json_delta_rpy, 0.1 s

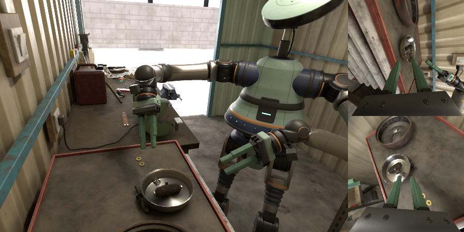R 607 -287 118, 51 39 -77, 20 -92 -34, 24. L 544 -59 91, 59 -68 -43, 21 -38 90, 31. Camera 1062 22 473, -81 -40 -42, -47 88 5

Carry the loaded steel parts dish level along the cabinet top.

{"done": true}
